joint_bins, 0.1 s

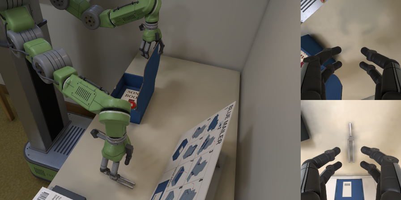R joints 26 17 55 26 41 -121 -67, 555 -430 84, 0 0 -100, 14 99 0, 42, tips 18 -29 147, 18 29 147, -18 29 146, -18 -29 147. L joints 0 -23 74 66 59 -147 -65, 480 200 134, 9 0 -100, 56 83 5, 40, tips 18 28 146, 18 -28 146, -18 -28 146, -18 28 147. Torso joints 682. Base. Camera 755 -853 802, -18 72 -67, 95 30 6

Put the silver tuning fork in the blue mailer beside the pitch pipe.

128 128 127 128 127 129 128 82 128 129 128 128 126 128 128 126 128 128 130 128 128 128 128 128 128 128 128 81 128 128 128 128 128 128 128 128 128 128 128 128 128 128 128 128
